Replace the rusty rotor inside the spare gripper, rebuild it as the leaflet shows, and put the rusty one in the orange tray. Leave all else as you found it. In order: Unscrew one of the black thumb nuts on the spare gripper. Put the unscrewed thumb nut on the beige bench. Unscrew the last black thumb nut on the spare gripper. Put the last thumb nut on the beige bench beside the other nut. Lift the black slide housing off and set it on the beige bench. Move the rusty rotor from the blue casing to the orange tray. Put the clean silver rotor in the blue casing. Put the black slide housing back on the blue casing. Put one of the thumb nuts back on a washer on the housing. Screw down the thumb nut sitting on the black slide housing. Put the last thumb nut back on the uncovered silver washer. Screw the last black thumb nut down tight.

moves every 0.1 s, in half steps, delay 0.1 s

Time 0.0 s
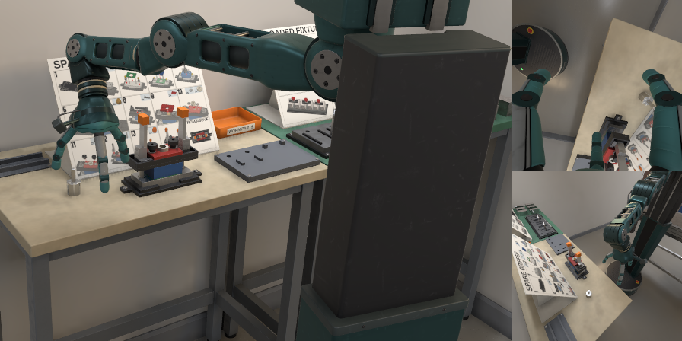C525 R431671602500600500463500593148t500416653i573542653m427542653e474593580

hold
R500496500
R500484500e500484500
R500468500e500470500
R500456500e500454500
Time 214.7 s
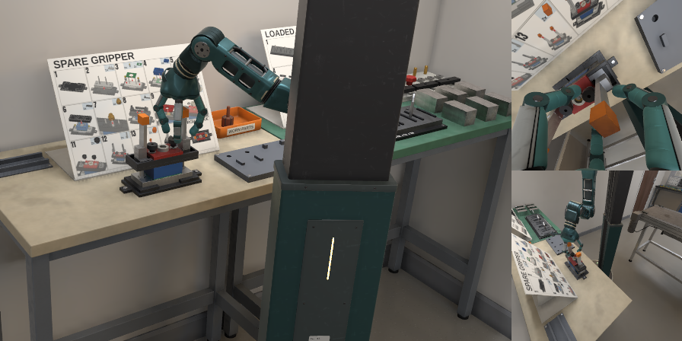C525 R470674665500600500586500449056t500464652i531518652m469518652e544640639

R515504458
R519508456
R513514475
R501514498
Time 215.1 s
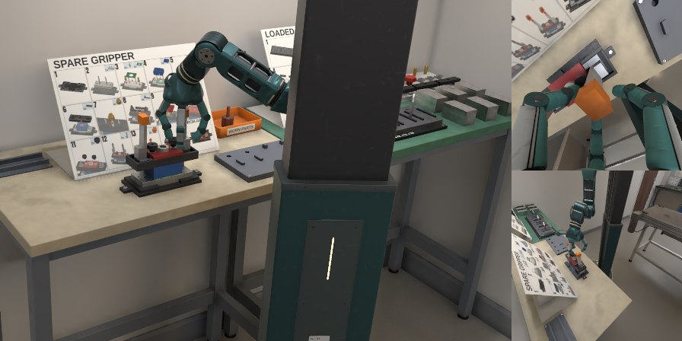C525 R473675659500600501586500449056t500464652i531518652m469518652e548640637

R494512515
R496510525
R506510528t500497502
R517510523t500496502
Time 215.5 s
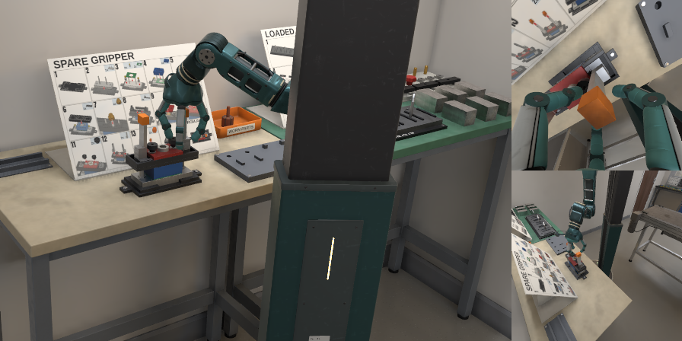C525 R472675661499600501586501449054t500467651i531518652m469518652e548640637

R528510515t500495502
R527504509t500495502
R518494505
R500490500
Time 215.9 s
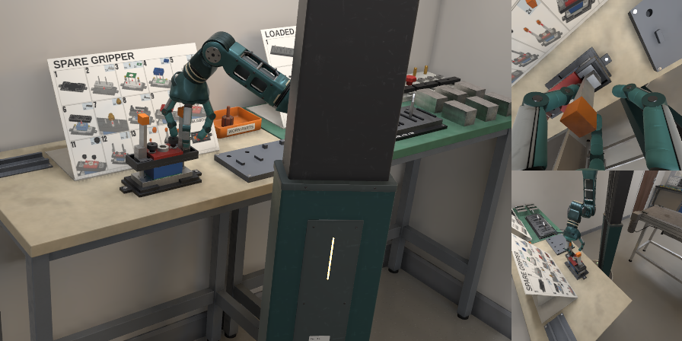C525 R476675664499600501586501449057t500462653i531518652m469518652e551640636

R482492491t500501500
R479498480t500502499
R485502472
R495508475
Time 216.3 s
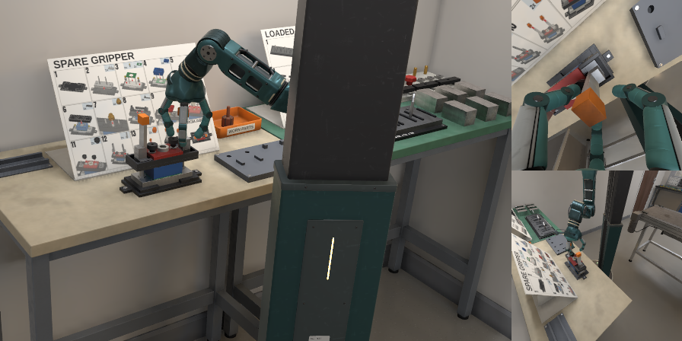C525 R473674661500600500586500449057t500463653i531518652m469518652e548640637

R502516488
R500516504
R496512516
R499510524t500499501
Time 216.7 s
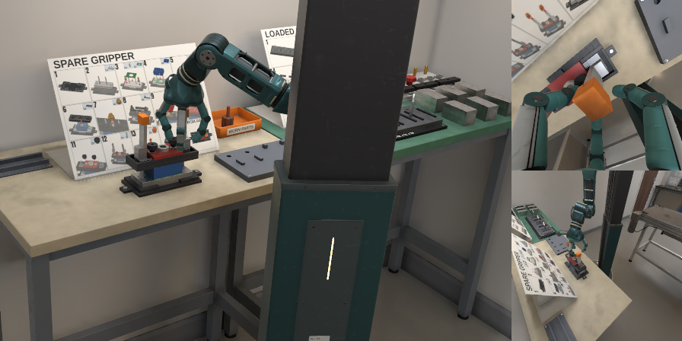C525 R472675659499600501586501449054t500466651i531518652m469518652e548640637

R508510529t500497502
R518510525t500496502
R527510517t500495502
R528504508t500495502
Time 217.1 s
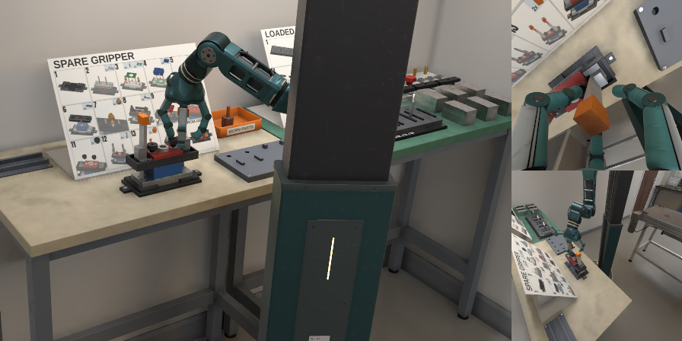C525 R473675663498600501586502449055t500466652i531518652m469518652e549640637

R518494505
R500490500
R480492490t500501500
R479500480t500502499
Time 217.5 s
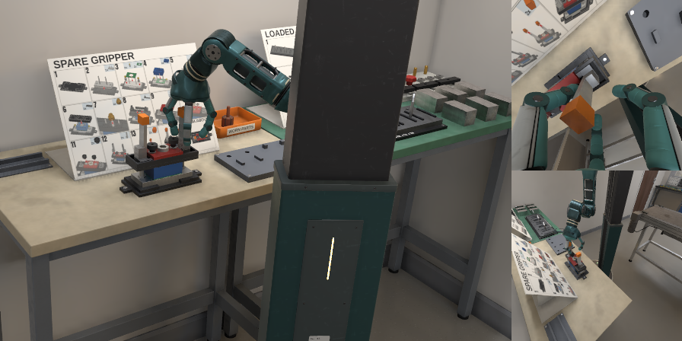C525 R475674663500600500586500449058t500461653i531518652m469518652e550640637

R487502473
R495508475
R500516487t500501500
R501516503
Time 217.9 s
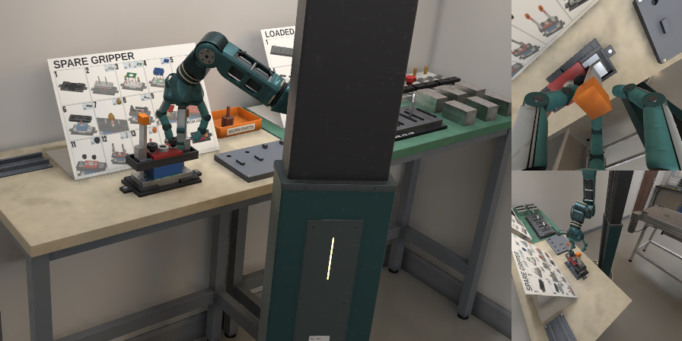C525 R472675658500600501586500449056t500463652i531518652m469518652e548640637

R496512516
R499512524
R508510529t500497501
R518510525
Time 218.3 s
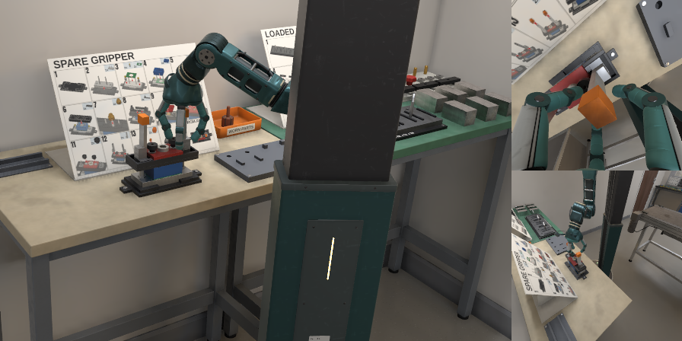C525 R471676661499600501586502449054t500467651i531518652m469518652e548640637

R527510517t500495502
R528504508t500495502
R519494503
R495490506t500498501
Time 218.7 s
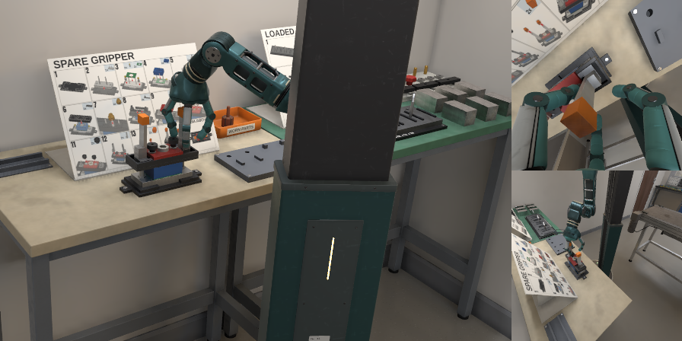C525 R476675663499600501586501449057t500462653i531518652m469518652e551640636

R462492512t500501500
R458498512t500502499
R477500506
hold
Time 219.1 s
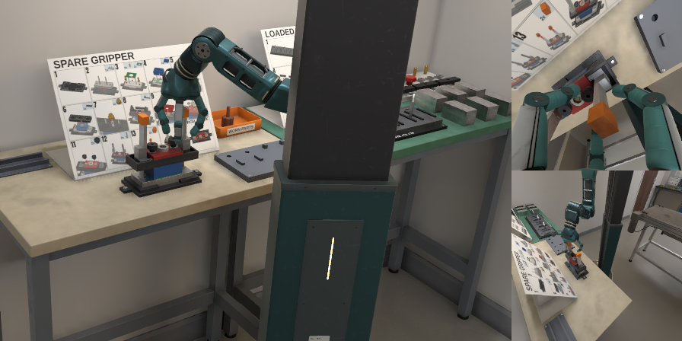C525 R470674666500600500586500449057t500463653i531518652m469518652e545640638

Rt500501500
hold
hold
R509502473
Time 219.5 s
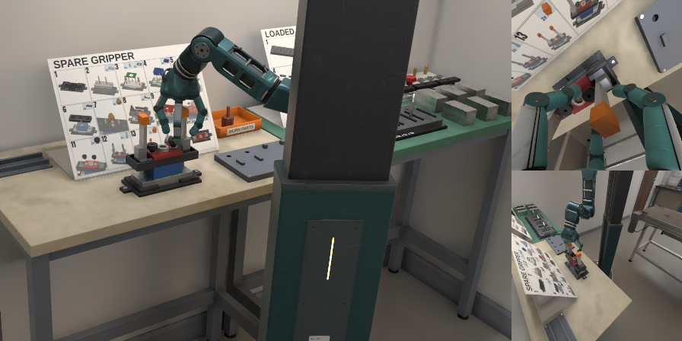C525 R470674665500600500586500449056t500464653i531518652m469518652e544640639

R519506451
R516512461
R507516486
R498514508
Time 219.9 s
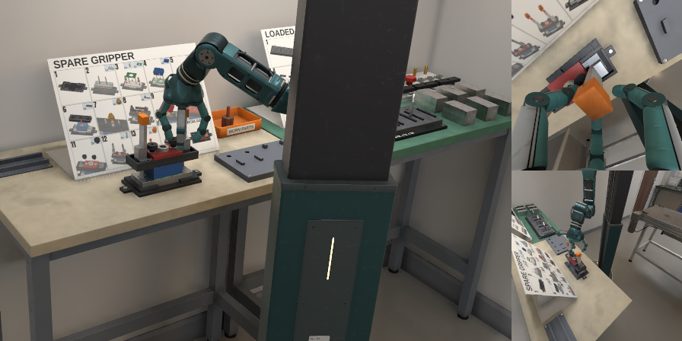C525 R472675659499600501586501449056t500464652i531518652m469518652e549640637

R496512521
R501512528
R513510527t500497501
R524510519t500495501
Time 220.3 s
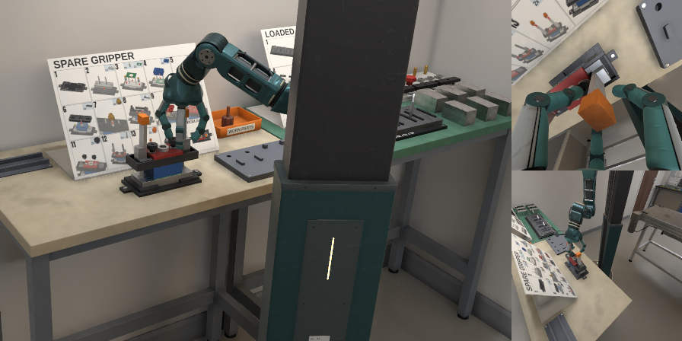C525 R472676662498600501586502449054t500467651i531518652m469518652e548640637

R530508511t500495502
R523500508t500496502
R510490503
R489490494
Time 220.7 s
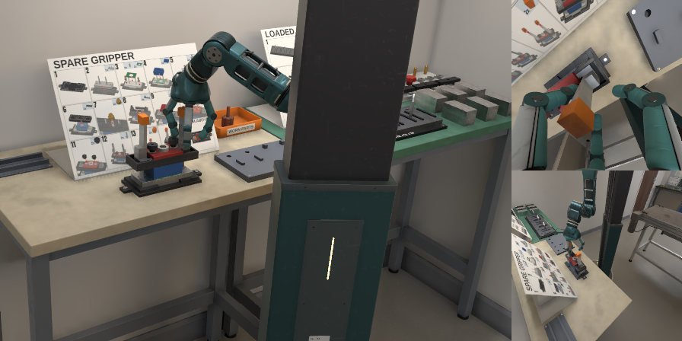C525 R476675664499600501586501449058t500462653i531518652m469518652e551640636

R476496485t500501499
R481502476t500502499
R492504471
R501512480
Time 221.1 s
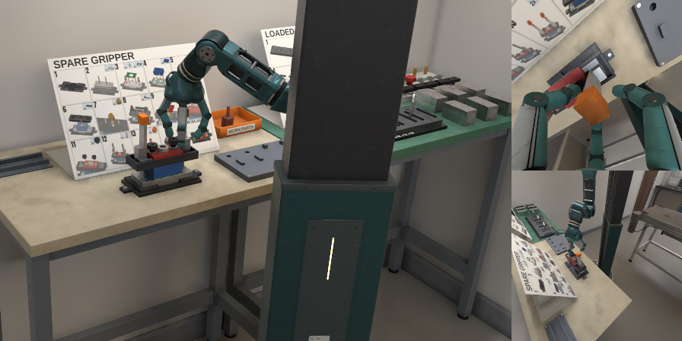C525 R472674660500600500586500449057t500463652i531518652m469518652e548640637

R502518496
R496514512
R496512521
R501510528
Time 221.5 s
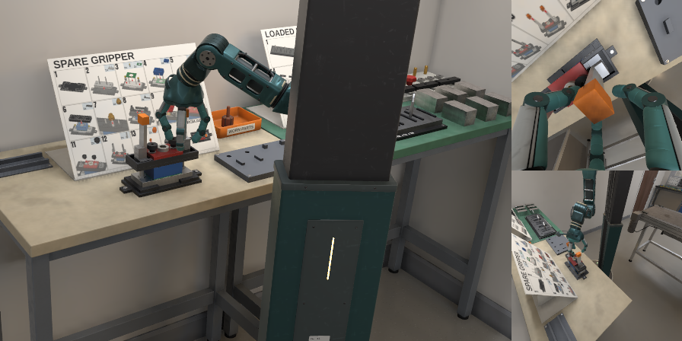C525 R472676659499600501586502449054t500466651i531518652m469518652e549640637

R512510529t500496502
R523510521t500495502
R530508511
R524500506t500495502
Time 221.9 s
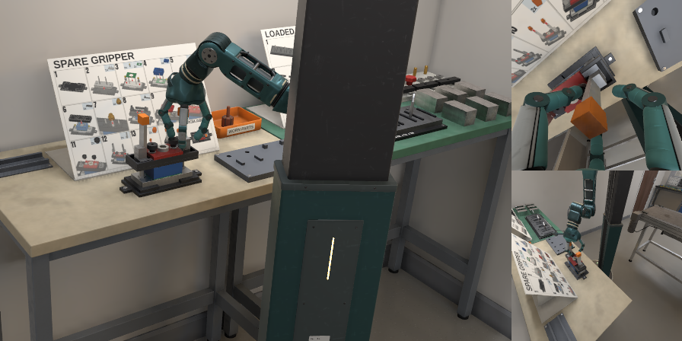C525 R474676663498600501586502449055t500465652i531518652m469518652e549640637

R511490501t500497502
R491490495
R478496486t500502500
R481502476t500503499
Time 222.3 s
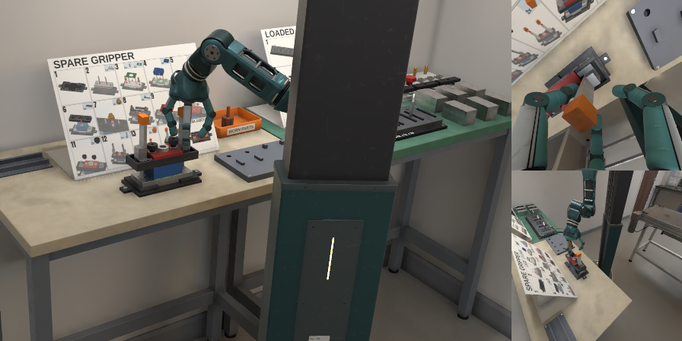C525 R475674663500600500586500449058t500461654i531518652m469518652e550640637

R492504473
R499512481
R501516494
R498514508
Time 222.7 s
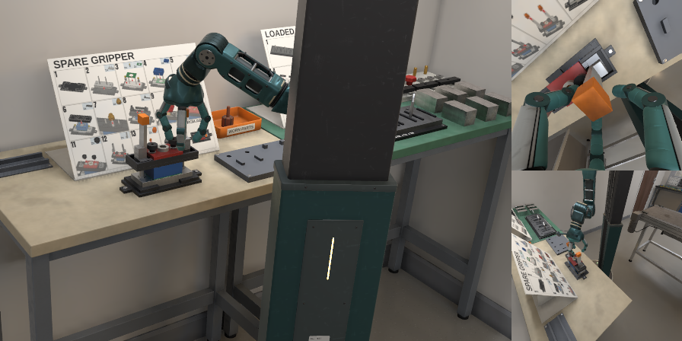C525 R472675659500600501586501449056t500464652i531518652m469518652e549640637

R494512520
R502512526
R513510527t500496501
R525510522t500495501
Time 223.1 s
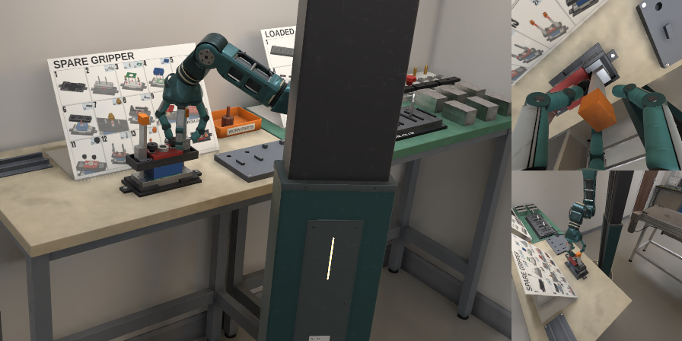C525 R472676662498600501586502449054t500467651i531518652m469518652e548640637

R529508513t500495502
R524500506t500495502
R509490505
R477490509
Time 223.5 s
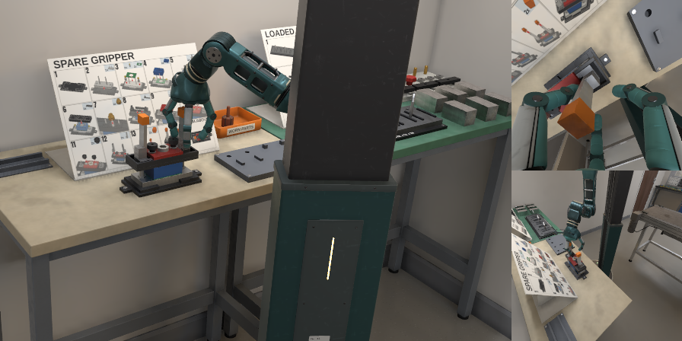C525 R476675664499600501586501449058t500461653i531518652m469518652e551640636

R455494513t500502499
R466500509t500503499
R487500502
hold
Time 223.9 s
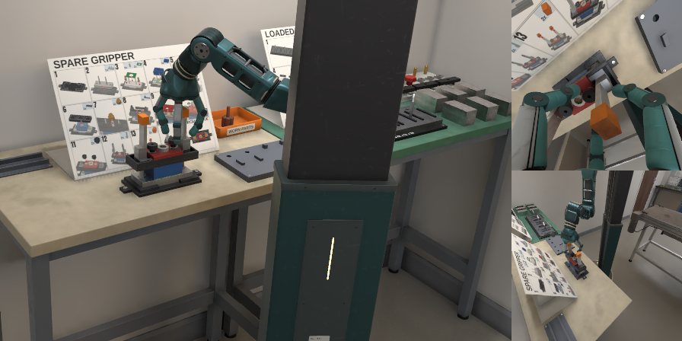C525 R470674666501600500586500449057t500463653i531518652m469518652e544640638

hold
hold
hold
R509502473
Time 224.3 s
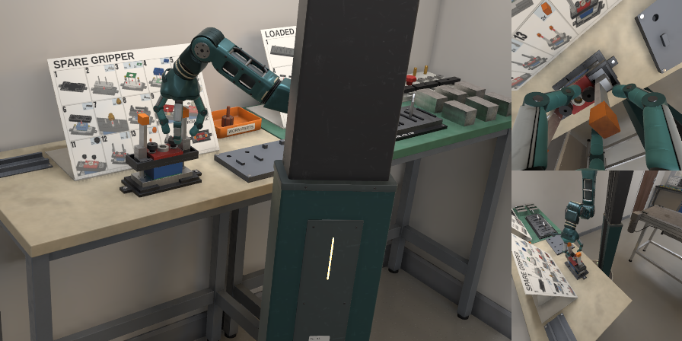C525 R470674665500600500586500449056t500463652i531518652m469518652e544640638

R520506449
R518512462
R506516488
R498514508
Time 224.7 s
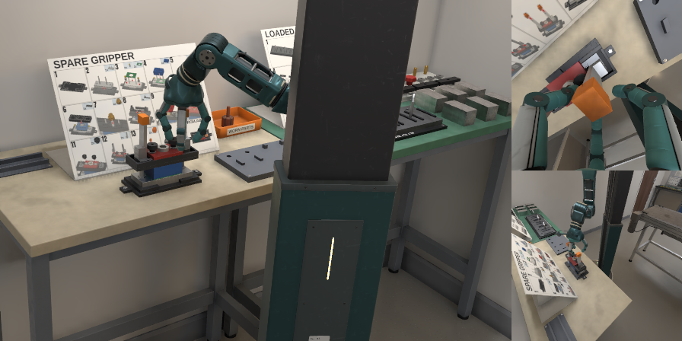C525 R472676659499600501586501449056t500464652i531518652m469518652e549640637

R494512520
R501510528
R512510529
R524510519t500496502
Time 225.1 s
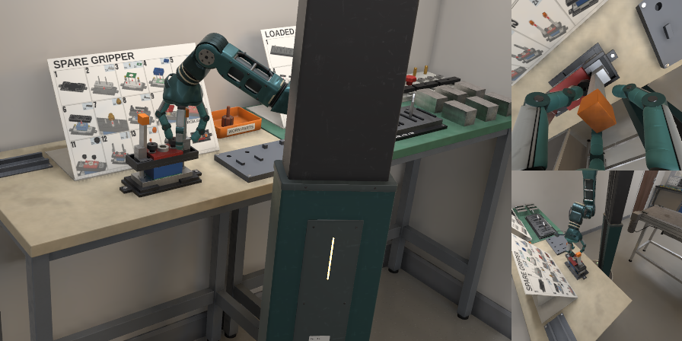C525 R472676662499600501586502449054t500467651i531518652m469518652e548640637

R530508511t500495502
R524498506t500496502
R510492503
R489490494
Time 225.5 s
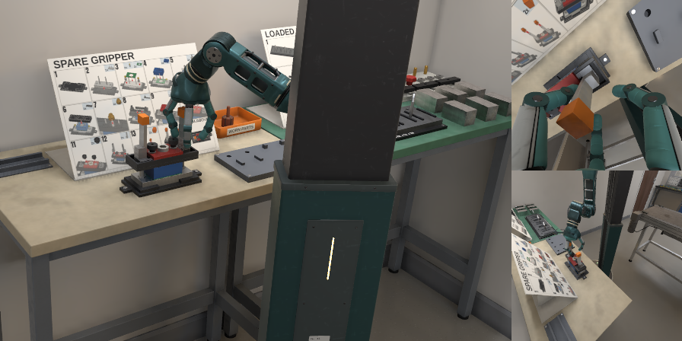C525 R476675664499600501586501449057t500462653i531518652m469518652e551640636

R478494486t500501499
R481502476t500502499
R492506473
R499512479
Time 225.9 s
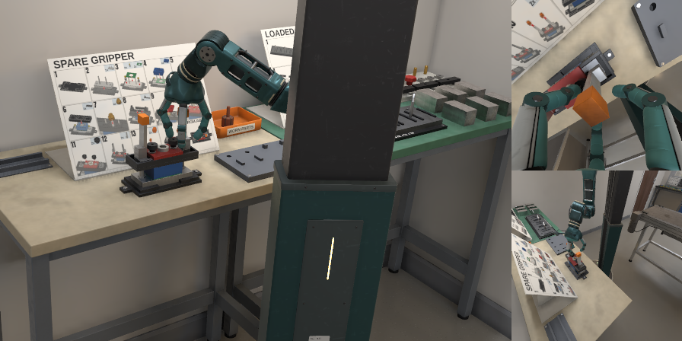C525 R473675660500600500586500449057t500463652i531518652m469518652e548640637

R501516494
R497514510
R494512520
R502510526
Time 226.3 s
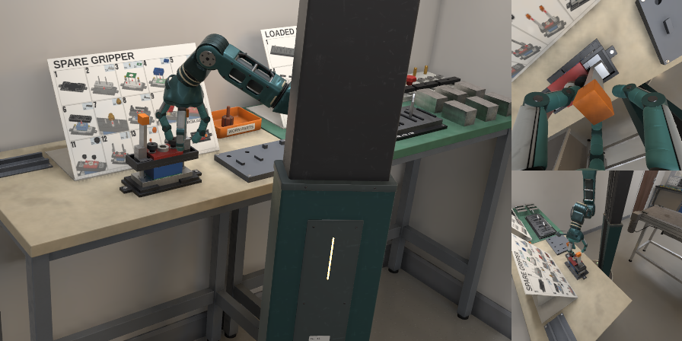C525 R472676659499600501586502449054t500467651i531518652m469518652e549640637

R513510527t500496502
R525510522t500495502
R529508513t500494502
R524500506t500495502
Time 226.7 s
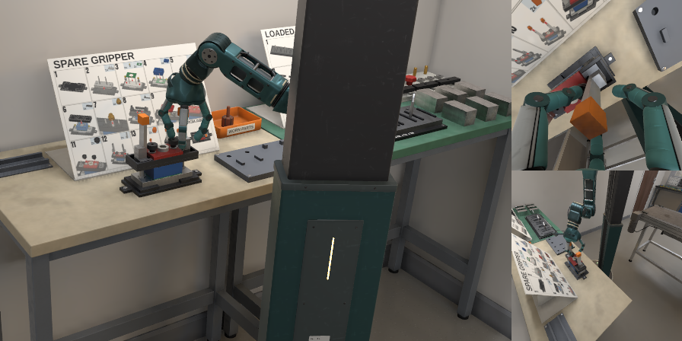C525 R474676663498600501586502449055t500465652i531518652m469518652e549640637

R511490501
R491490495t500499501
R478496486t500501500
R481502476t500502499
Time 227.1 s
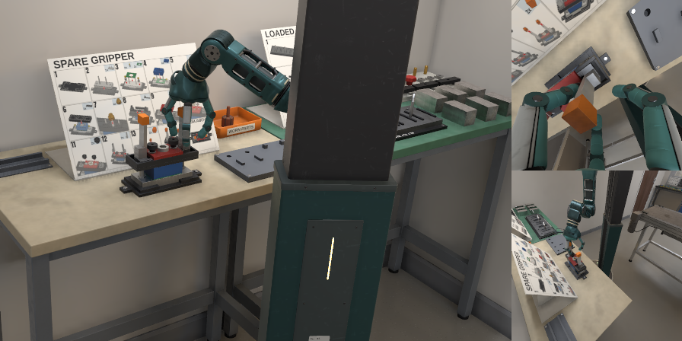C525 R475674663500600500586500449058t500461653i531518652m469518652e550640637

R492504473t500503499
R499510481
R501516494
R497514510
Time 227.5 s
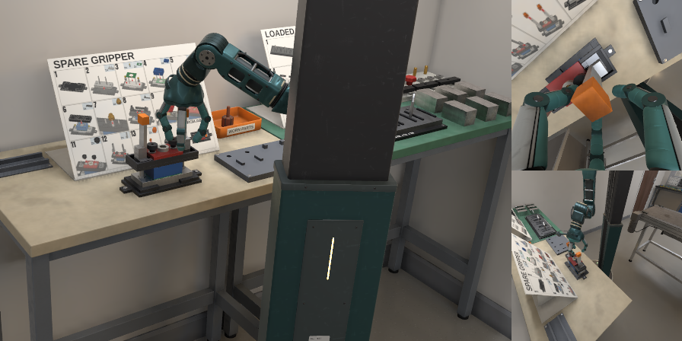C525 R472676659500600501586501449056t500464652i531518652m469518652e549640637

R496512521
R502510526t500497501
R513510527
R523510521t500495502
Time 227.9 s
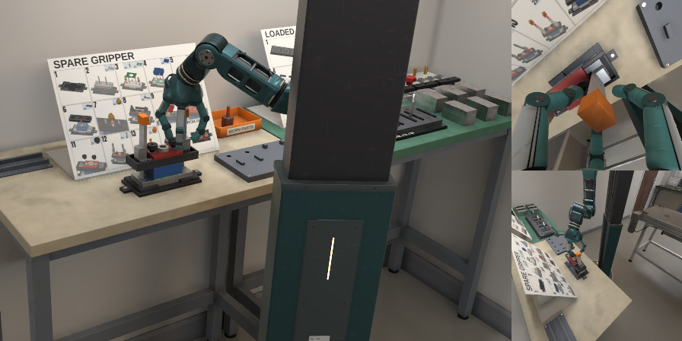C525 R472676662499600501586502449054t500467651i531518652m469518652e548640637

R529508513t500495502
R524498506t500495502
R509490505
R477492509t500499501
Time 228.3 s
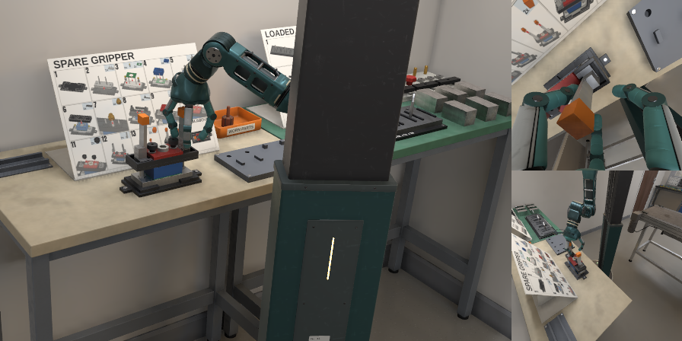C525 R476675664499600501586501449058t500461653i531518652m469518652e551640636

R456496511t500502500
R464498508t500503499
hold
hold
